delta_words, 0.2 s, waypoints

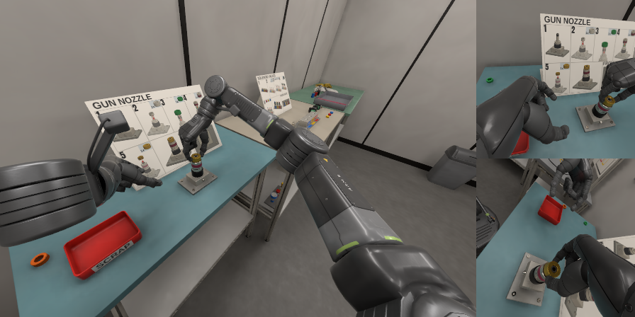R -118 322 437, -1 100 0, -74 0 -67, 14, tips 15 27 124, 16 67 125, 7 44 63, -10 42 56, -22 41 52. L -199 280 285, 37 74 56, 84 0 -55, 35, tips 15 -12 124, 15 -81 125, 6 -44 74, -10 -41 66, -22 -39 59. Base. Camera 437, 5 59 80, 100 -8 0

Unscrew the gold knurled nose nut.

R right 1 tipaway 0 close 14t500508498i501488497m500500500r500500500l500500500 L right 0t500500500i500500500m500500499r500500500l500500500 B500500500
